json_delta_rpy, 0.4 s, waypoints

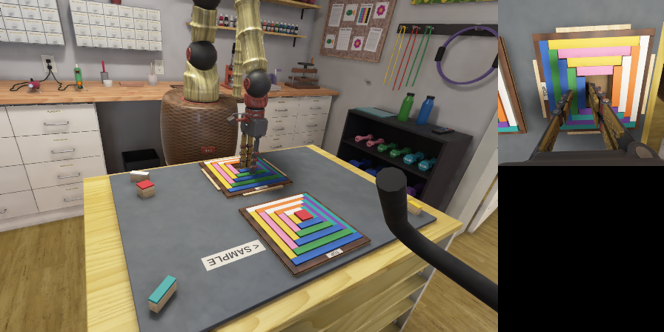R 489 85 922, 0 -1 -100, -99 -17 0, 35. Base. Camera 1253 -233 1322, -83 34 -44, 34 94 9

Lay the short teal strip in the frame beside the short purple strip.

{"arm": {"position": {"x": 13.8, "y": -10.9, "z": 15.3}, "rotation": {"roll": -0.1, "pitch": 0.1, "yaw": 1.0}}}
